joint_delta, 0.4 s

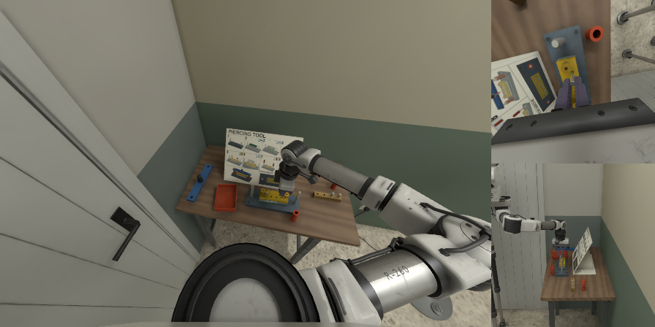R joints 83 93 -101 123 -94 79 141, 613 -149 117, 0 0 -100, -98 19 0, 8. Torso joints 605. Base. Head 0 49. Camera 248 0 707, 66 0 -75, 0 -100 0

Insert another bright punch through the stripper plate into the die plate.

R498493487497487493502492
